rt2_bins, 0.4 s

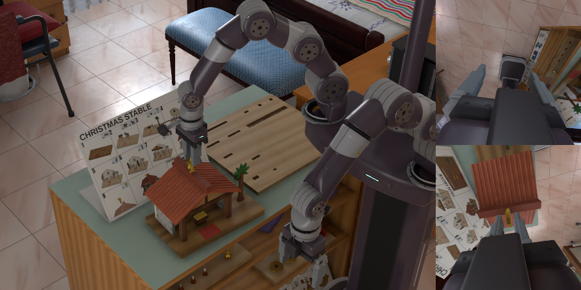R 412 -380 263, 0 0 -100, 8 100 0, 26. L 510 144 293, 0 0 -100, 0 -100 0, 94. Base. Camera 1380 829 1523, -52 -59 -62, -75 66 0

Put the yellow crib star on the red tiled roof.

0 120 132 172 128 128 128 186 128 128 128 128 128 128 0 128 128 128
